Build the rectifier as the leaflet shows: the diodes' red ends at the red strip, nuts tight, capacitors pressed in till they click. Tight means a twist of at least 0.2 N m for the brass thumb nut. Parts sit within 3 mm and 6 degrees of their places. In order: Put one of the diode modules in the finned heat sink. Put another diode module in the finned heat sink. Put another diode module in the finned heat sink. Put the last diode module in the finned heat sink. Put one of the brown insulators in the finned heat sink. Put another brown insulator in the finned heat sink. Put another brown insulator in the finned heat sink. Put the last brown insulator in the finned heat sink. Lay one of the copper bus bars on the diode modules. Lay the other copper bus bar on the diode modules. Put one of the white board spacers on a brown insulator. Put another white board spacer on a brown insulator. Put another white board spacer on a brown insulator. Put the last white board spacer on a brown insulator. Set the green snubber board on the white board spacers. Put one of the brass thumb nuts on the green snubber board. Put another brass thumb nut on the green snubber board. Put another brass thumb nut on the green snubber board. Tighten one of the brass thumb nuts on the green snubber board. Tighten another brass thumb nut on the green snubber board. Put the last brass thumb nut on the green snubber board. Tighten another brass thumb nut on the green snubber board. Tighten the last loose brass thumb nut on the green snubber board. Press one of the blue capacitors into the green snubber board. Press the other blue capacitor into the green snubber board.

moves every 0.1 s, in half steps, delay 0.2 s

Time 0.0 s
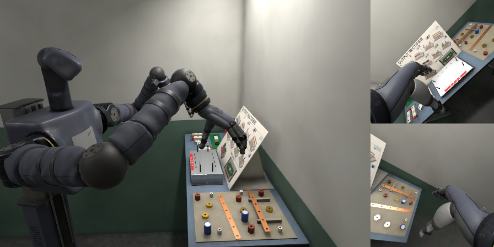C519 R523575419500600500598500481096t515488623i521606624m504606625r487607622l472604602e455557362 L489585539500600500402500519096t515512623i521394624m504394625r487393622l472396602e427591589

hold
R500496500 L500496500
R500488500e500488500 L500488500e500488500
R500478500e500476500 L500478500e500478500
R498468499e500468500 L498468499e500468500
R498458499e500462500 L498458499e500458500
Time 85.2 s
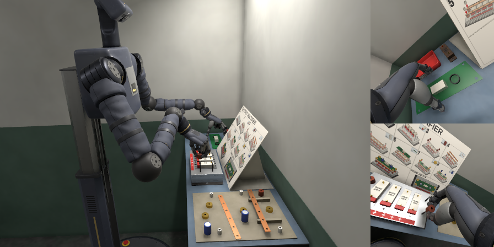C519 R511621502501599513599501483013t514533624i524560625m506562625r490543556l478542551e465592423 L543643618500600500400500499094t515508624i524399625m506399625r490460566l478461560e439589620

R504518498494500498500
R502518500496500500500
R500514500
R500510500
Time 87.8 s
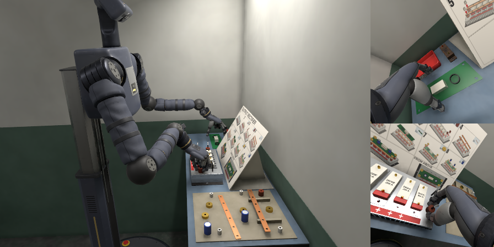C519 R511639502502599510599500483017t514530625i523562626m506563625r490543556l478542551e460594424 L543643618500600500400500499094t515508624i524399625m506399625r490460566l478461560e439589620

R500466496m500504501r500498506l501498505
R505450480500498500500r500499504e515482481
R512442458500496500500r500500503l500500502e516470459
R521458423500494500500r500500502l500500502e499456426
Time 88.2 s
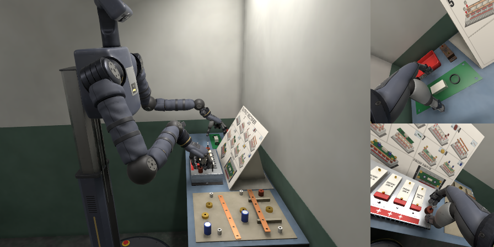C519 R511633501502599510599500484033t515523624i523571626m506571625r490540561l479539555e462593422 L543643618500600500400500499094t515508624i524399625m506399625r490460566l478461560e439589620

R535480393502488500500r500500502e483438399
R559490393502480500500r500500502l500500502e484426401
R582494410502472500500r500500502l500500502
R605498437502466502500r500500502
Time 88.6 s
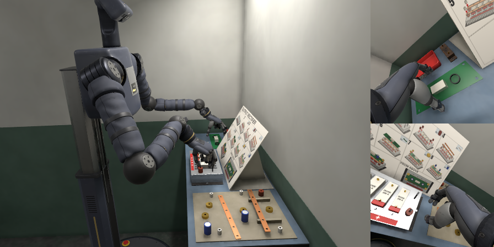C519 R516626486501599510599500489033t515523624i523571626m506571626r490540563l478539557e461584408 L543643618500600500400500499094t515508624i524399625m506399625r490460566l478461560e439589620

R620498459504460502500
R625496476504458500500l501500501
R625500486504460498500
R621516491504460500500
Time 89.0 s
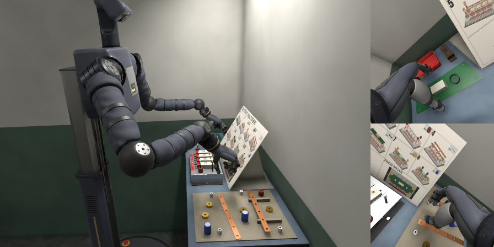C519 R541625470496599512598501519033t515523624i523571626m506571626r490540565l478539559e469569398 L543643618500600500400500499094t515508624i524399625m506399625r490460566l478461560e439589620

R612532493504462500500
R584552496502474498500
R550572498500484498500
R522564501500490500500
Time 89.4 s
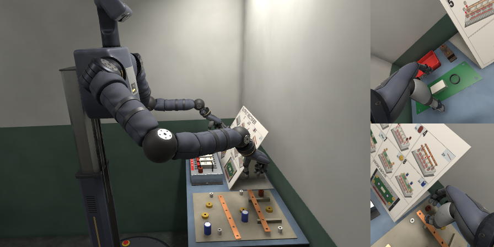C519 R564628468493599513590501544033t515523624i523571626m506571626r490540566l479539560e481566407 L543643618500600500400500499094t515508624i524399625m506399625r490460566l478461560e439589620

R504544502
R498526502
R498514504
L500500502
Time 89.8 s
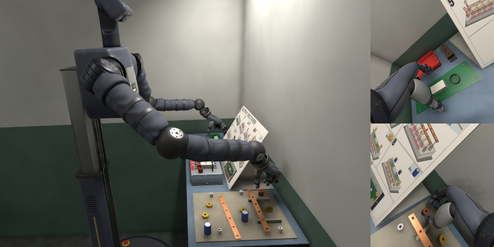C519 R571641467492599513586500551033t515523624i523571626m506571626r490540566l479539560e486571417 L543643618500600500400500499094t515508624i524399625m506399625r490460566l478461560e439589620

hold
hold
L500500498
R498502498t500504500i500496500m501496500
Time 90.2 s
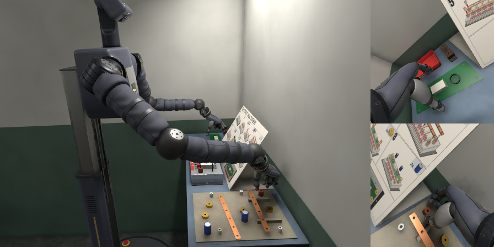C519 R572642468492599513586500551033t515523624i523571626m506571626r490540566l479539560e486571418 L543643618500600500400500499094t515508624i524399625m506399625r490460566l478461560e439589620

R498514498t500505500i500495500m501494500
R498526498t500505500i500495500m500494500
R498528502t500505500i500494500m500494500
R500524502500500498500t500505500i500494500m500494500
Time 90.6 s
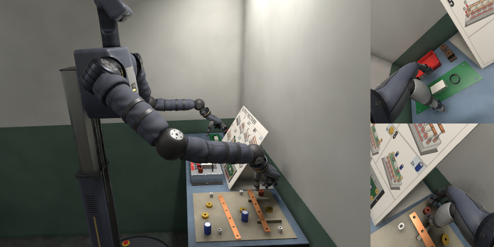C519 R571643467492599513586500551027t515526624i523568626m507568626r490540566l479539560e486572418 L543643618500600500400500499094t515508624i524399625m506399625r490460566l478461560e440589620

R500516500t500504500i500494500m500494500
Rt500499500i500494500m500499500
Rt500505498i500498499m500497498
Rt501511497i499497498m500495497r500501498l500500498
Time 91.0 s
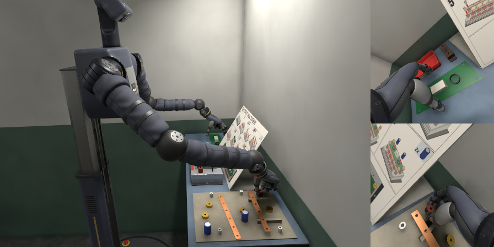C519 R571648468492599513586500551016t515530625i524561626m507561626r490540566l479539560e485574421 L543643618500600500400500499094t515508624i524399625m506399625r490460566l478461560e440589620

R500500498t501513497r500500497
R500494500t501511497l501500497
R500482500i499495498r500500497e503488488
R500470500r500500497l501500497e503482480
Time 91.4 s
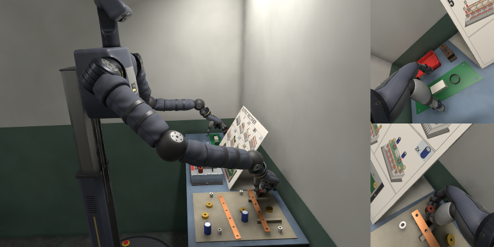C519 R571648467492599513586500551014t515531624i524561625m507561625r491540563l479539558e485574420 L543643618500600500400500499094t515508624i524399625m506399625r490460566l478461560e440589620

R496446500
R488420501t501511497m499494498r499500497l500500498
R466408498l500500498 L498498500
R440408499t501513496i499494498r500501497l500500498
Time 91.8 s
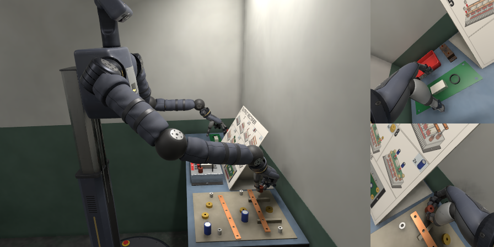C519 R570639468493599513586500551014t515531624i523561625m507561625r491540560l480539555e485568413 L543643618500600500400500499094t515508624i524399625m506399625r490460566l478461560e440589620

R410434502t501514496m500493497r500501498l500501498
R390464507502502502500
R387476527502508502500i499493498r499501499
R396470551500514502500l500501499
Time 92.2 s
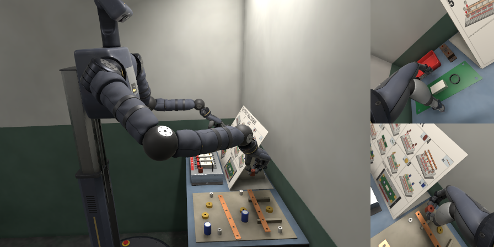C519 R555622468493599513586499551013t515532624i523561625m506560625r490541557l479540552e474563398 L543643618500600500400500499094t515508624i524399625m506399625r490460566l478461560e439589620

R415460574500520502500e492512502
R436452589500526502500r500502499l500501499
R449458600500528502500
R457472602500530502500
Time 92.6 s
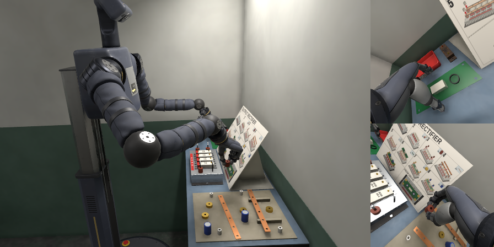C519 R534614480495599514592499539013t515532624i524560625m506560625r490541557l478541551e471566397 L543643618500600500400500499094t515508624i524399625m506399625r490460566l478461560e439589620

R466508583500524502500
R478546553500514500500
R489550526500506500500
R496534508
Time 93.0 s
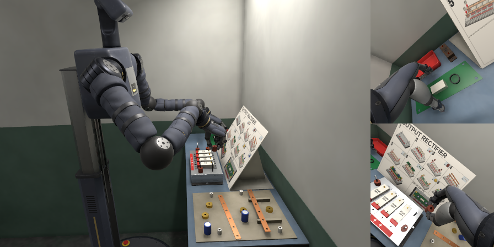C519 R526612499497599515598500520013t515532624i524560625m506560625r490543556l478542551e476577412 L543643618500600500400500499094t515508624i524399625m506399625r490460566l478461560e439589620

R498520500
R500510500500500500500
R500504500
R500502502 L500500502
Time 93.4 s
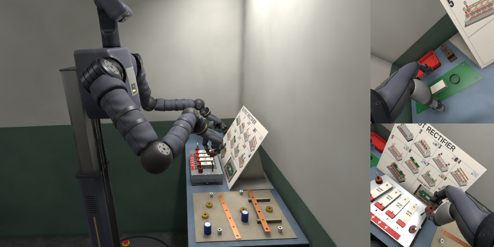C519 R525619501497599515598500519013t515532624i524560625m506560625r490543556l478542551e474580413 L543643618500600500400500499094t515508624i524399625m506399625r490460566l478461560e439589620

hold
hold
hold
hold
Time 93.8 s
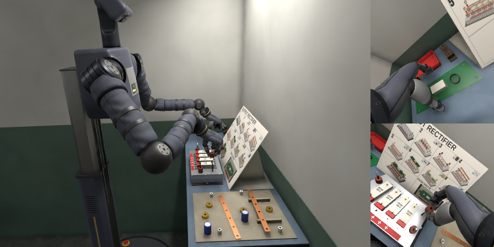C519 R525620502497599515598500519013t515532624i524560625m506560625r490543556l478542551e474580413 L543643618500600500400500499094t515508624i524399625m506399625r490460566l478461560e439589620

R500504498498500498500
R500510498494500498500e504498504
R500516500494502498500e504500506 L500500498
R502516500494500498500
R500514500496500498500
